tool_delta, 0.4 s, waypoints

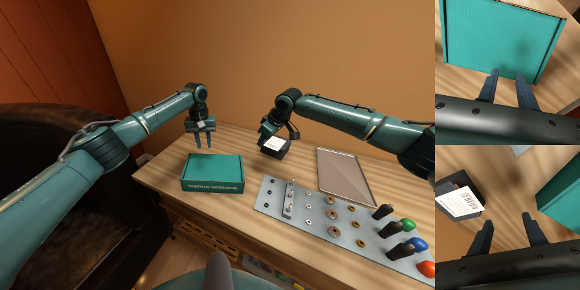R 198 346 506, -8 93 36, -75 18 -64, 50. L -54 351 478, 8 100 -1, -100 8 5, 30. Base. Camera 513, 0 59 81, 100 0 0

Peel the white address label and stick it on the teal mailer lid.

R509476518559516480500 L490504496500499500500 B500500500
